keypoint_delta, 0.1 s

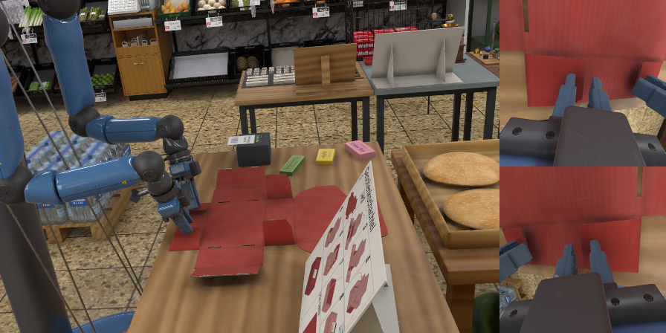R -237 701 1237, 23 92 31, 2 31 -95, 22. L -229 700 1352, 19 92 -34, -12 -32 -94, 22. Base. Camera 1538, -4 41 91, 100 10 0

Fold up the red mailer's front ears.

R500507502500500498500497506 L499506498500501502499499494 B500500500
